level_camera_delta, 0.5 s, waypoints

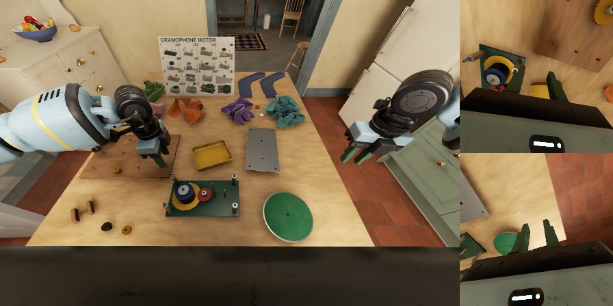R 359 367 265, 0 100 0, 99 0 -16, 28. L -222 418 305, 0 100 0, -9 0 100, 45. Base. Head 0 52. Camera 532, 0 79 62, 100 0 0

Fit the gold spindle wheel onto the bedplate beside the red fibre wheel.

R500500500 L358524598500510500507 B500500500
